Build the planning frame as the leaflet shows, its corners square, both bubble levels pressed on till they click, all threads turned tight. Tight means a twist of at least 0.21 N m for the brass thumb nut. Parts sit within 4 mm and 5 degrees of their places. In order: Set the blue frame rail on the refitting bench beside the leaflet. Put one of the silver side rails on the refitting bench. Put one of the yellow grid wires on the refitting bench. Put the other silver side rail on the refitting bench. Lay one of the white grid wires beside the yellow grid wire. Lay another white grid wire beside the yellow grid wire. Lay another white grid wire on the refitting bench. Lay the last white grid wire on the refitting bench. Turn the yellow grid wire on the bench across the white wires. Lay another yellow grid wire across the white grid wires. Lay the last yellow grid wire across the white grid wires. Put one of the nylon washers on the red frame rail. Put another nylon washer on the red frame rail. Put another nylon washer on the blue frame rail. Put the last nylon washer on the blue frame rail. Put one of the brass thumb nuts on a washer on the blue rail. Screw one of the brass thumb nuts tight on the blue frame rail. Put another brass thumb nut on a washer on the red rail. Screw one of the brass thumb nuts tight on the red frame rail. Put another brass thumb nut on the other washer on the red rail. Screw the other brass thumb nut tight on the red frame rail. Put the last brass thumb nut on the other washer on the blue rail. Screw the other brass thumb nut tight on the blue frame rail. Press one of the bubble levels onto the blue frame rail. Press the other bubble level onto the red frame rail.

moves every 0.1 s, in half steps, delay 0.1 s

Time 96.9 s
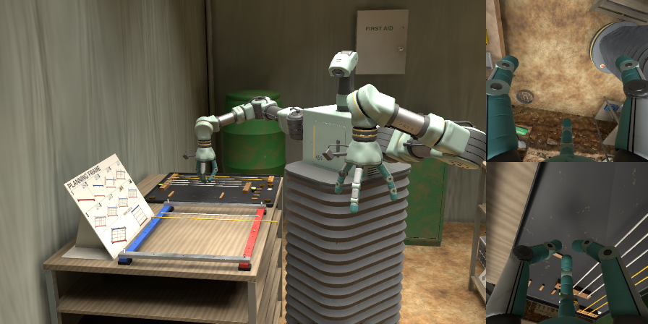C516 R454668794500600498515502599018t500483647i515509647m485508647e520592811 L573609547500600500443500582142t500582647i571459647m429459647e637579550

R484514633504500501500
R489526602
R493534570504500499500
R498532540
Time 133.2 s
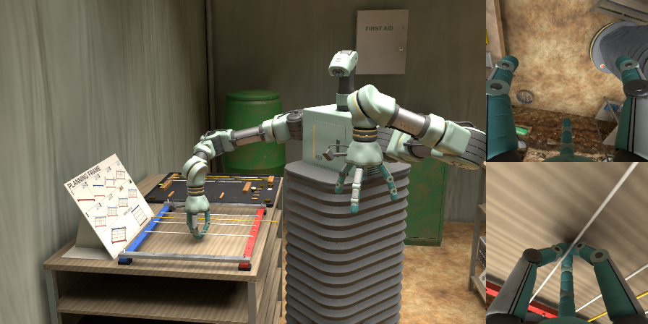C516 R455685671502599489513511599000t500493646i506503647m494503646e467618746 L573610547500600500443500582142t500582647i571459647m429459647e637579550

Rt500489500i510506500m490506500
Rt500491501m492505501
hold
hold
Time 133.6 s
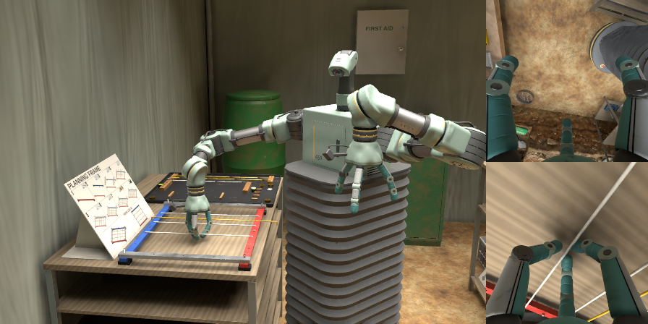C516 R455685671502599489513511599018t500482646i514508646m485508646e467618747 L573610547500600500443500582142t500582647i571459647m429459647e637579550

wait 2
R501498504
hold
R502498506
R502490506
R502478506
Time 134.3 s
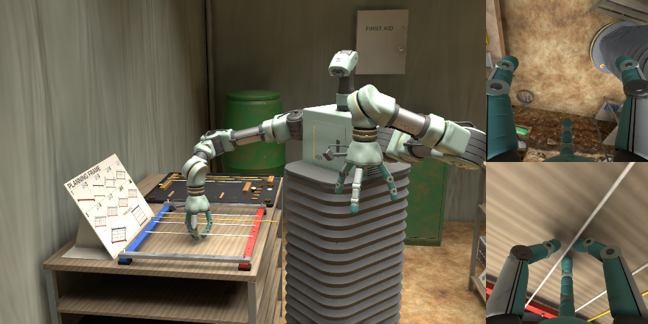C516 R455685671502599489513511599022t500481647i516509646m484509646e467618747 L573610547500600500443500582142t500582647i571459647m429459647e637579550

R500456506
R501436510
R499424523t500503499i498499499m502499499
R500424546502500499500t500506497i494497497m506496497
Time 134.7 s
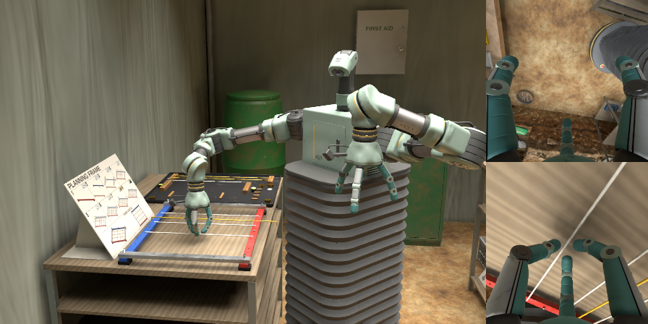C516 R455680672502599488513511599022t500481647i516509646m484509646e467615748 L573610547500600500443500582142t500582647i571459647m429459647e637579550

R500436578t500502499i499499499m502499499
R500456609503500501500t500503499i496498499m504498499
R498474637503500501500t500503499i496498499m504498498
R497488654504500501500
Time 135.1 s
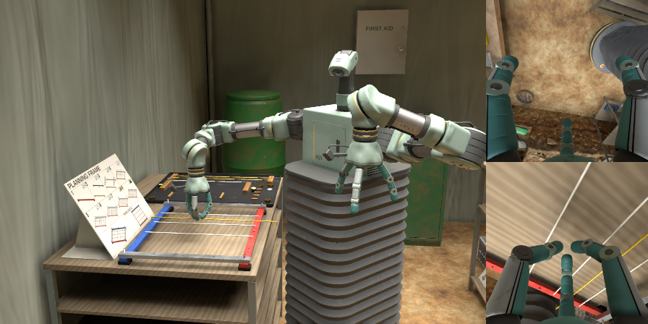C516 R455670682501599489513510599014t500485645i513507645m488507645e469608757 L573610547500600500443500582142t500582647i571459647m429459647e637579550

R499494664t500497502i503502502m496502502
R499498666
R500498668504500499500
R497498667504502501500i502501501
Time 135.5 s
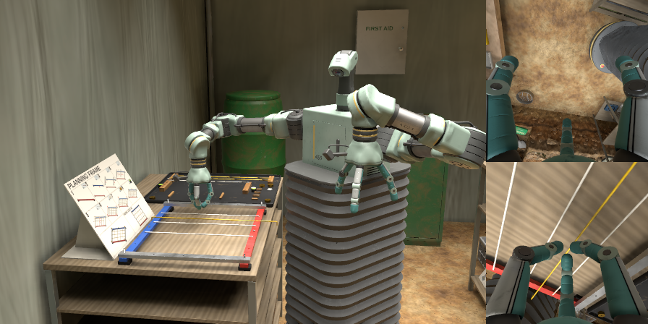C516 R455668710501600491513509599015t500484646i513508646m487508646e482602783 L573609547500600500443500582142t500582647i571459647m429459647e637579550

R497498667
R499498666504502501500
R499498666
R499496666504500501500
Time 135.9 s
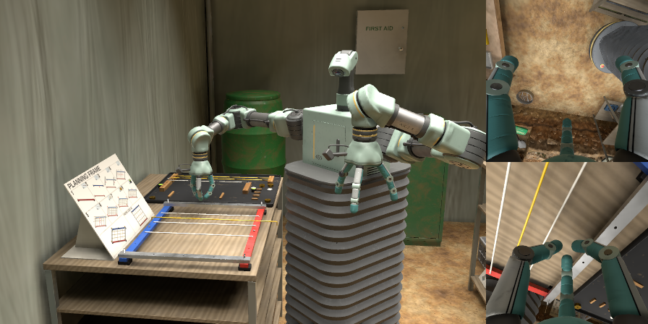C516 R454668734501600493514507599017t500483647i514508646m486508646e494598795 L573609547500600500443500582142t500582647i571459647m429459647e637578550

R500496668504500501500e584474559
R497496667504500501500
R497498667
R499498666504500501500
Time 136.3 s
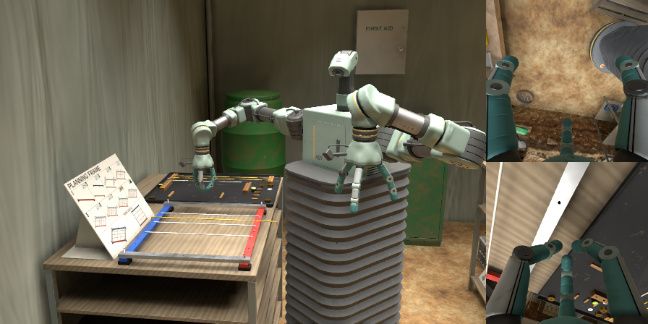C516 R454668761501600495514505599017t500483647i514508646m486508646e508593806 L573609547500600500443500582142t500582647i571459647m429459647e637579550

R499498666
R499496666504502501500
R499496666504502501500e532488513
R499498666e520498508
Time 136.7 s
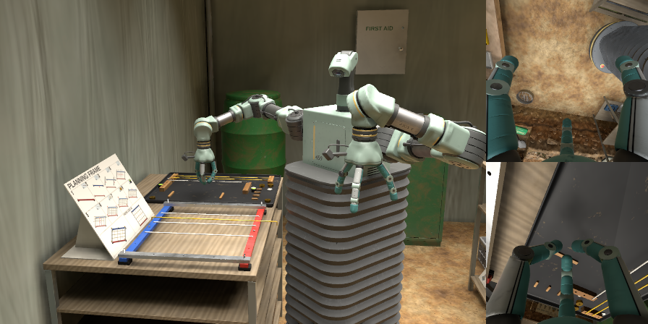C516 R454668791501600496514503599017t500483647i514508646m486508646e519588811 L573609547500600500443500582142t500582647i571459647m429459647e637579550

R499498666504500501500e509500503
R499500664504500501500e495506497
R499504652e483512493
R499514633504500501500
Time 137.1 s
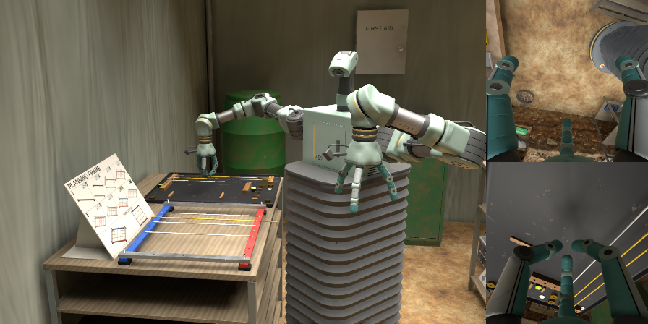C516 R453668815501600498515502599017t500483647i514508646m486508646e520588811 L573609548500600500443500582142t500582647i571459647m429459647e637579550

R499524601
R502534571
R501530542503500501500
R502518520
